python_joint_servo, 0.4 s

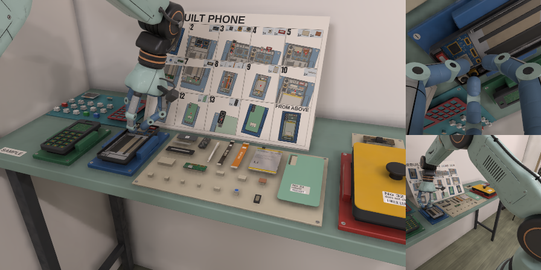R joints -4 39 72 15 70 -131, 539 103 38, -18 24 -95, -60 74 30, 20, tips 0 -13 143, 17 10 147, -17 11 147. Torso joints 211. Camera -39 -345 397, 79 38 -48, 42 -91 -2
arm.servo_j([-0.072, 0.674, 1.250, 0.260, 1.224, -2.285])
arm.gripper.move(0.020)
arm.move_thumb(0.000, -0.013, 0.143)
arm.move_index(0.017, 0.010, 0.147)
arm.move_middle(-0.017, 0.011, 0.147)
torso.move(0.211)

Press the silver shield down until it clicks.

arm.servo_j([-0.071, 0.674, 1.248, 0.261, 1.223, -2.286])
arm.gripper.move(0.029)
arm.move_thumb(0.000, -0.028, 0.150)
arm.move_middle(-0.017, 0.010, 0.147)
